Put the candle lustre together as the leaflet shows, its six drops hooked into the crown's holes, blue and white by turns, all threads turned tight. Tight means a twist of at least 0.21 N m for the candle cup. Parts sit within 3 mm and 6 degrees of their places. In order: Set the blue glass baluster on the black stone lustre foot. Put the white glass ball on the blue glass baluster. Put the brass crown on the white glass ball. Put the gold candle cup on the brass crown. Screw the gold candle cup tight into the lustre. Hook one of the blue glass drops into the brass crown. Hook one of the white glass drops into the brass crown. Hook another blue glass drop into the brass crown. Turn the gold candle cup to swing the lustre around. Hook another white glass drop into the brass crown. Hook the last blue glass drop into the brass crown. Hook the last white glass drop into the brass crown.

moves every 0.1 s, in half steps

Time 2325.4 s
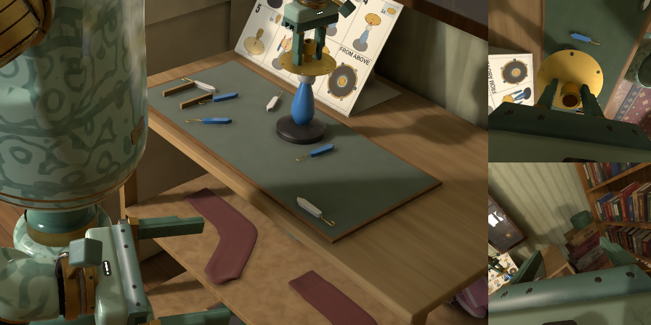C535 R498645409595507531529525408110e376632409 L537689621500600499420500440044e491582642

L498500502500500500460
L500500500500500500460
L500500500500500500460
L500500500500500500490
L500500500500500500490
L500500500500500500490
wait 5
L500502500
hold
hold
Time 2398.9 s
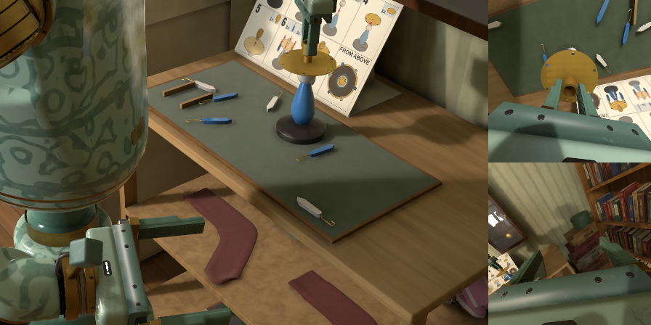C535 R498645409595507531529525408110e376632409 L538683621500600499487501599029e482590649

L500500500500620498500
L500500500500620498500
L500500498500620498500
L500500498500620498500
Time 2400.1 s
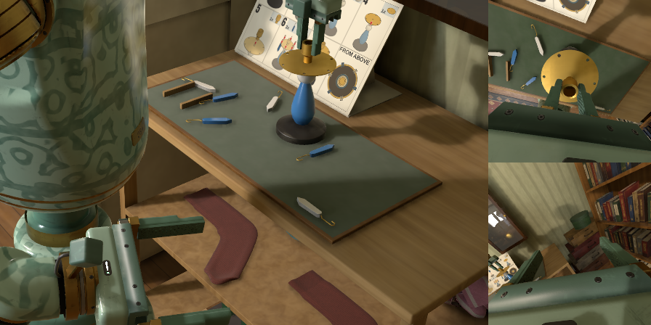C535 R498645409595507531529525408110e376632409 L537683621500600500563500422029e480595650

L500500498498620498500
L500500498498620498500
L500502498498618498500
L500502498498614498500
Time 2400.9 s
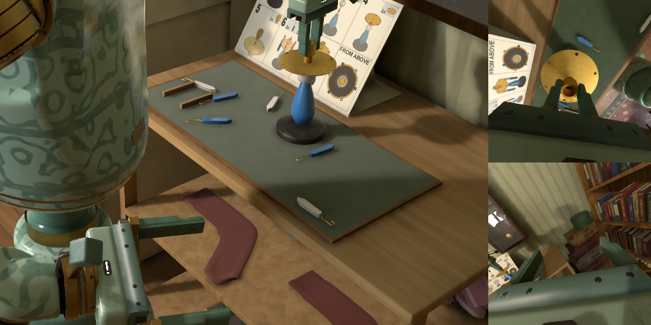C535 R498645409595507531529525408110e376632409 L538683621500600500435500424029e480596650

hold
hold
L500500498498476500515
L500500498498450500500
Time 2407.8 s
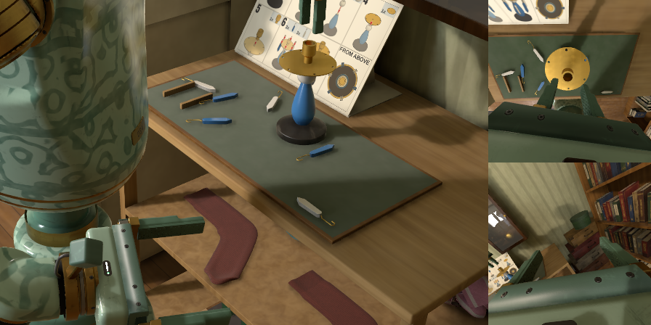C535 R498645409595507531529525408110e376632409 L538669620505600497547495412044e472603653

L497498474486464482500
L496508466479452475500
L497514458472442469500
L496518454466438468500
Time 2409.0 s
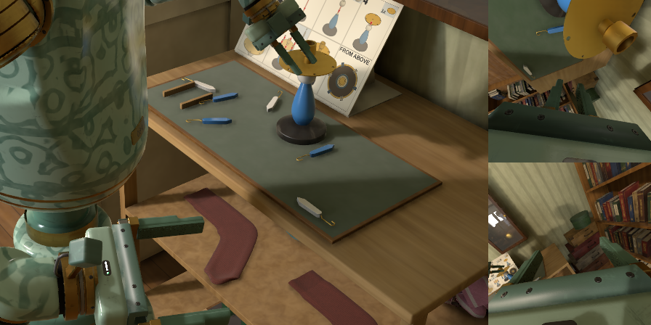C535 R498645409595507531529525408110e376632409 L535681595565572475574449544027e433655630

L499530478455436514500e485562417
L498530482460434519500e497558416
L498530486465432523500e511554414
L501530492469428524500e523550410
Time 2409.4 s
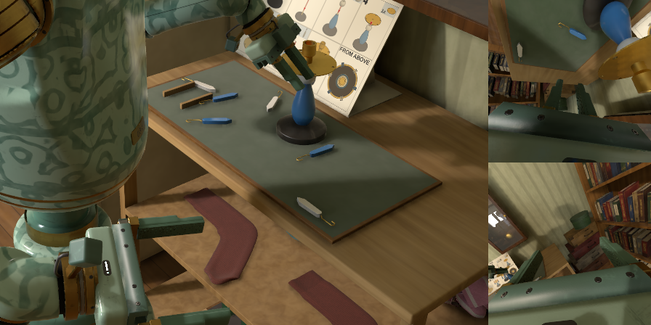C535 R498645409595507531529525408110e376632409 L535687592564575486546477585027e431667612

L501530496473428526500e532546405
L502532500479426523500e539542394
L504536501483424520500e542534388
L508544503484422518500e542524390
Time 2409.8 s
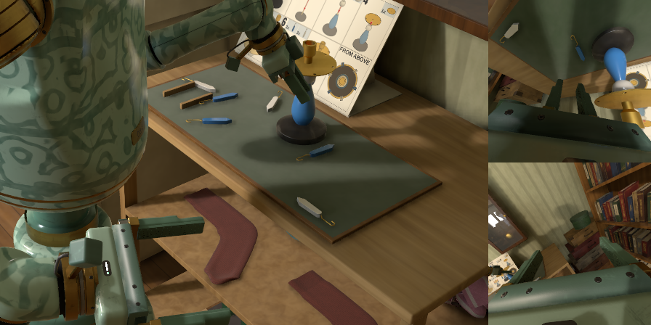C535 R498645409595507531529525408110e376632409 L536694591554584505497496600027e438676591

L511552507488422514500e541514400
L518564514491428509500e536506423
L522574517495436505500e533502457
L525576521498452502500e527502492
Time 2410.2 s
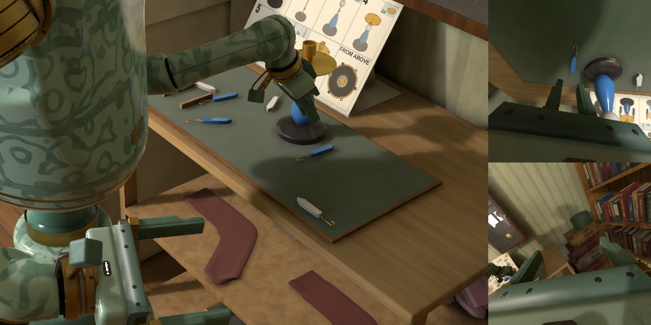C535 R498645409595507531529525408110e376632409 L540708593541588523450501587027e447677575

L525570521500470500500
L521554519500486498500
L514536514
L508520511
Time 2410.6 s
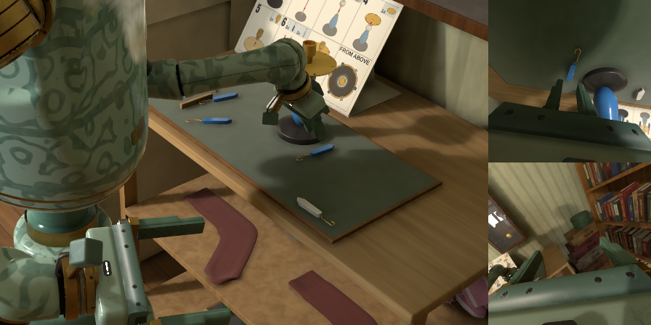C535 R498645409595507531529525408110e376632409 L544718596539588527442501581027e450678577

L505508505500500500500
hold
hold
hold
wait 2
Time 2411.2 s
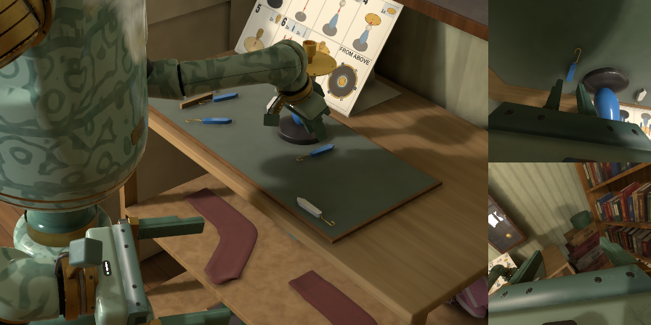C535 R498645409595507531529525408110e376632409 L544719596539588527442501581027e451678577

L495488491500502500500
L489480481502506500500
L490490469502512502500
L495504464502518502500
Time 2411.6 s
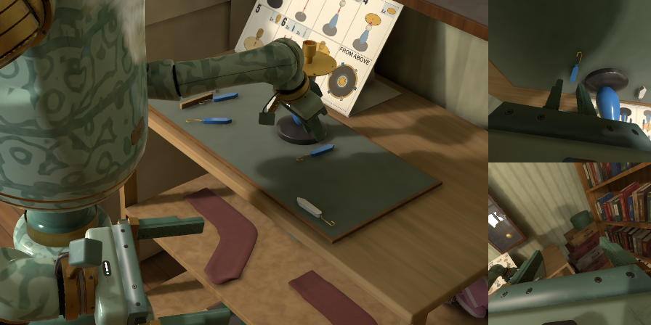C535 R498645409595507531529525408110e376632409 L543717592540588526447500585027e449678576

L500510468502516502500
L500506482500510502500
L498496502498500502500
L499486520496490503500
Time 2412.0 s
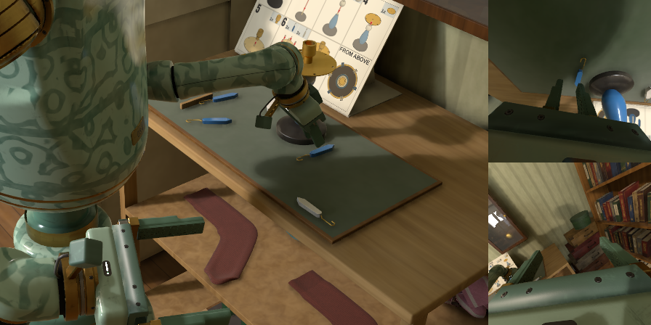C535 R498645409595507531529525408110e376632409 L542717590540588524450499587027e448678576

L502488530496484503500
L504496534496484501500
L508508529498488500500
L509518521498492500500
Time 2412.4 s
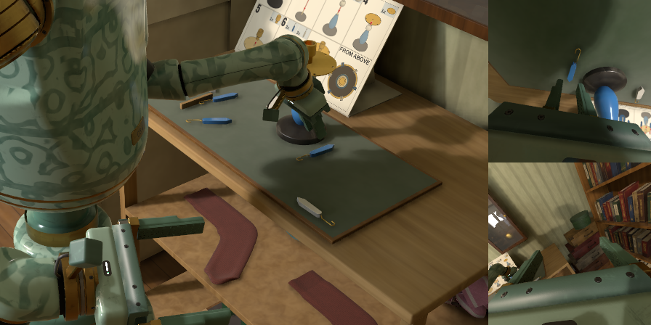C535 R498645409595507531529525408110e376632409 L544718596537589525442501582027e452678575

L505516509e506500515
L503506504e502500512
L500500502
hold
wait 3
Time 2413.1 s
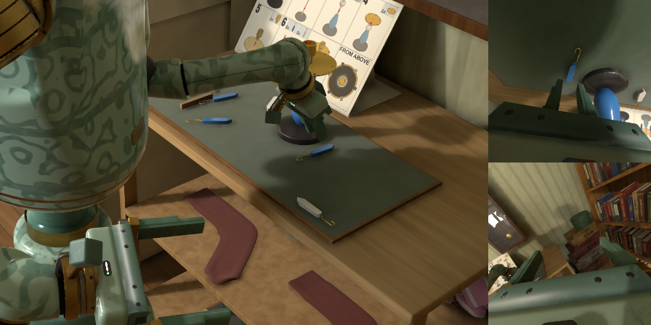C535 R498645409595507531529525408110e376632409 L544719597537590525441501581027e452678577

L505516505
L509532509
L514542512
L516542514
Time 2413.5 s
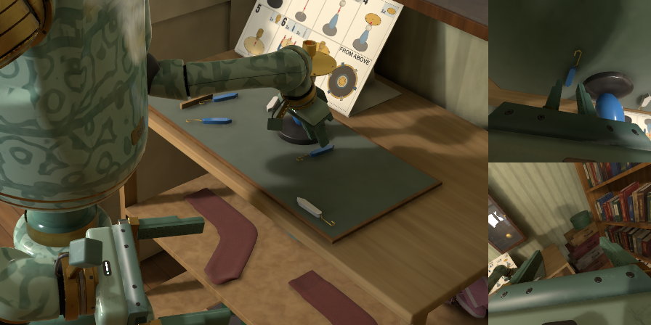C535 R498645409595507531529525408110e376632409 L546725598537590525441501581027e454678579

L512534513
L507522507
L504510503
L502504502
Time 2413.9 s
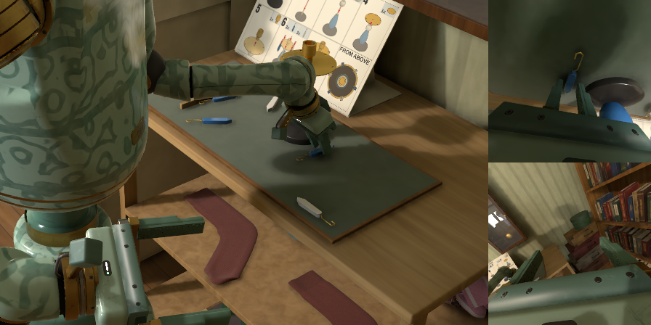C535 R498645409595507531529525408110e376632409 L548730600537590525442501581027e456677581

L500500500500498500500
hold
L500498500500500500500
L500500500500500500473
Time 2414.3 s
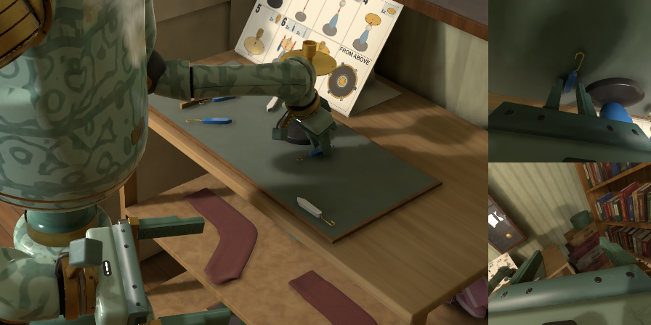C535 R498645409595507531529525408110e376632409 L548730600536590526441501581027e456677581

hold
hold
hold
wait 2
L504488499504504499500
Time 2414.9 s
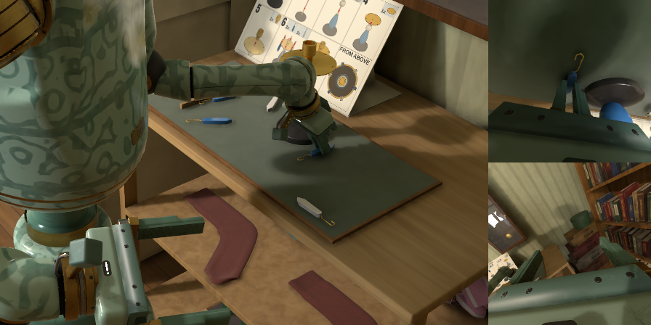C535 R498645409595507531529525408110e376632409 L548730600536589526441501581013e456677581

L510474497512510498500
L519466493524516497500
L529466490536524495500
L537466487548530494500
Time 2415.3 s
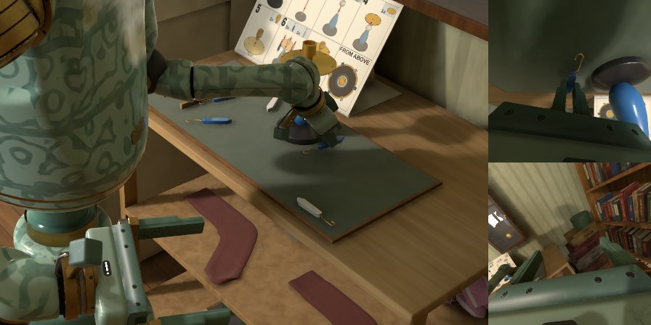C535 R498645409595507531529525408110e376632409 L553723598543582538453485587013e457677582

L542470484556534495500e517496522
L544472480562534498500e529494520
L544476482567532501500
L544478482567530503500
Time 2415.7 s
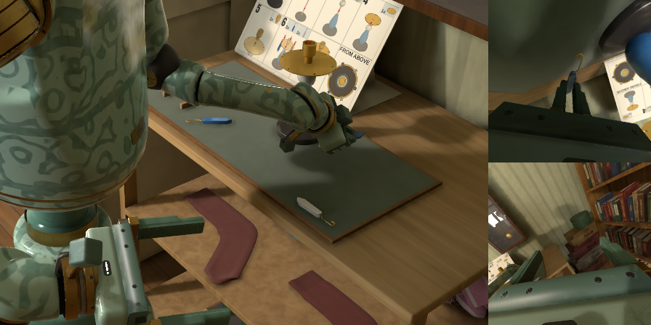C535 R498645409595507531529525408110e376632409 L562718594555559559473446580013e462676585

L542478480568526507500
L540478483570522511500
L538478485569520517500
L535480489568516523500
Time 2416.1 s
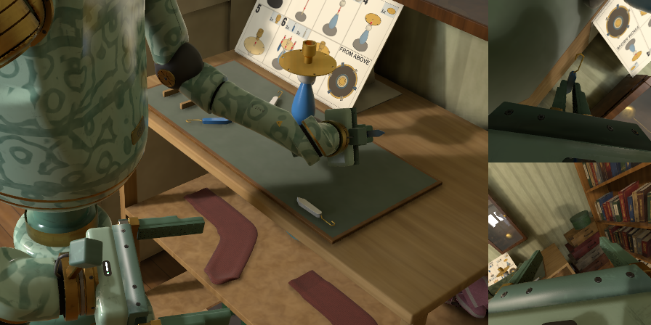C535 R498645409595507531529525408110e376632409 L571713591562532572491412546013e473674582

L529480494564512530500
L524482499561508536500
L519482506558504545500
L512484513551502552500
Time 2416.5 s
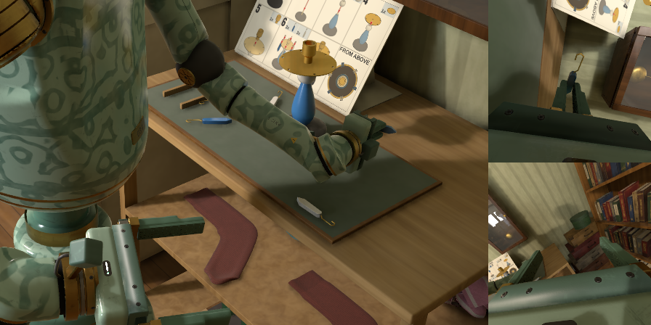C535 R498645409595507531529525408110e376632409 L576709591559515579520402503013e484670577

L505486520544500557500
L497488527536498562500
L492490531529498567500e505498526
L487492536521498570500
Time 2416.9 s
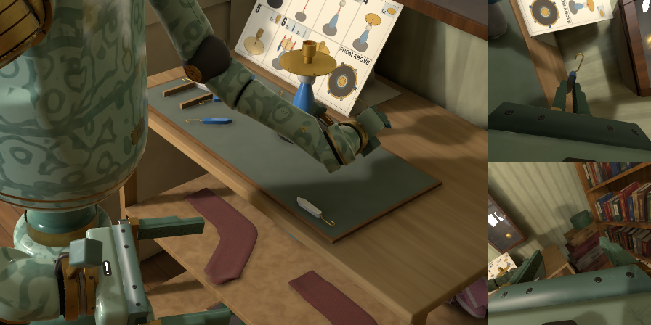C535 R498645409595507531529525408110e376632409 L575707596551521584562424481013e486669580

L479492541516500573500
L473492544512502573500
L468490545511502571500
L462486545509504567500
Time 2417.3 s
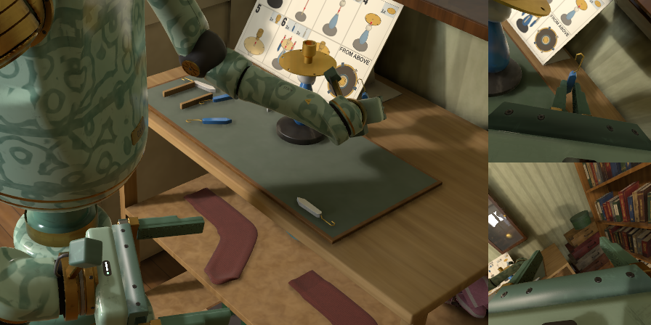C535 R498645409595507531529525408110e376632409 L569706605537537585591466475013e484670587

L455484544506504562500
L451482539505504550500
L450484531504504534500
L458486522502502518500
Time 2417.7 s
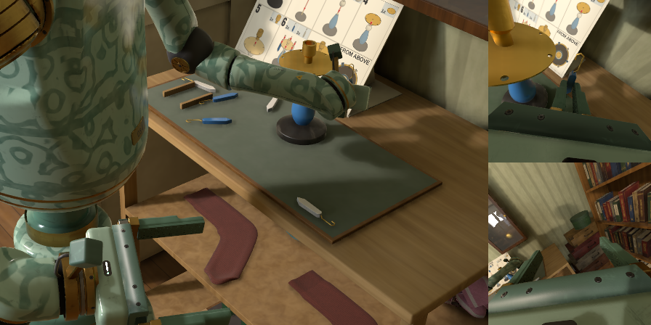C535 R498645409595507531529525408110e376632409 L559702613528545585596497471013e478671593

L470490514501500508500
L483494508
hold
hold
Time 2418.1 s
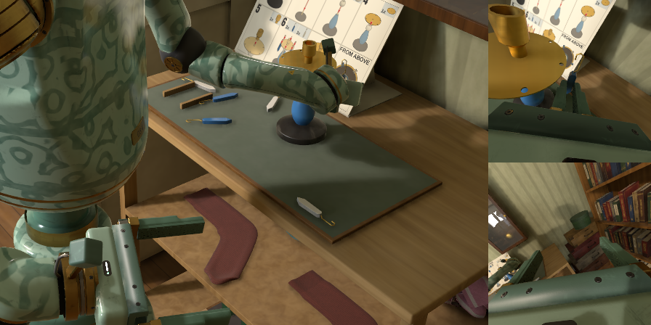C535 R498645409595507531529525408110e376632409 L556701614526545585596499471013e474672595

hold
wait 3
L492498499
L484498498502500500500
L480500499502500498500
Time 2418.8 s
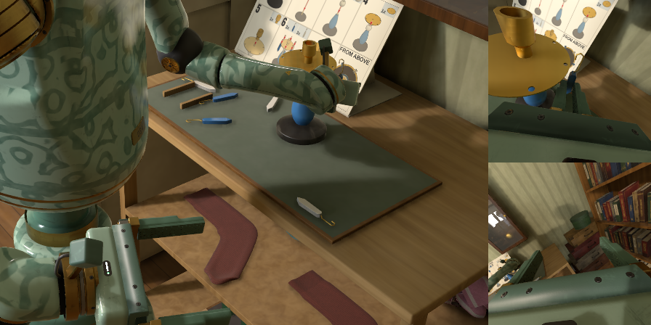C535 R498645409595507531529525408110e376632409 L554701614527545585596499471013e473673595

L482502498e487502508
L490504499
L496504501
L498508500
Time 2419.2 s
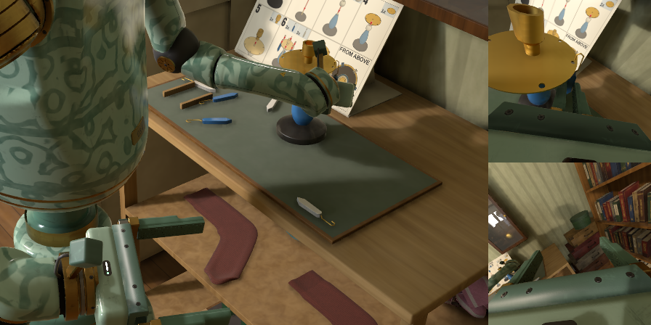C535 R498645409595507531529525408110e376632409 L552702614527544586596498471013e471673596

L498510500
L500510500
L500510500
L500508500
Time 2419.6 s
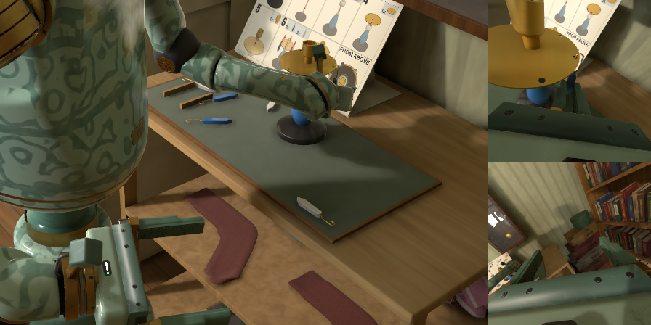C535 R498645409595507531529525408110e376632409 L552704614527544586596498471013e471673596

L500506500
hold
hold
hold
L498498500500500500510
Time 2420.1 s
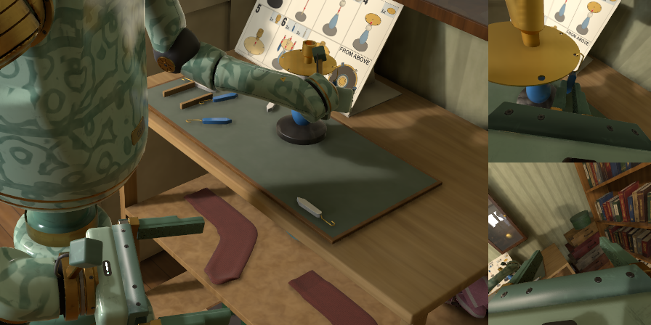C535 R498645409595507531529525408110e376632409 L552705614527544586596498471013e471673596

L498498500500500500509
hold
L500500500
L499500492500494498500
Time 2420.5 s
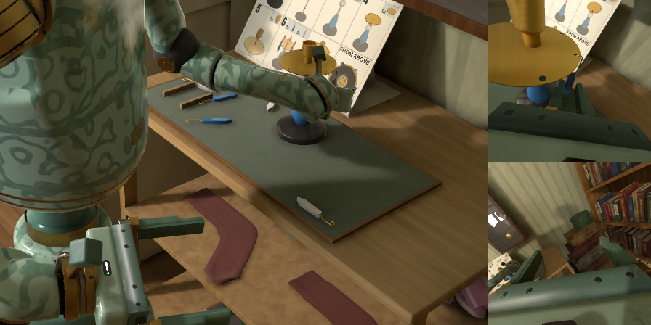C535 R498645409595507531529525408110e376632409 L552705614526544586596498471022e471673596

L497500478500484498500
L498500466500478500500
L500500458500474502500
L497500460499482504500
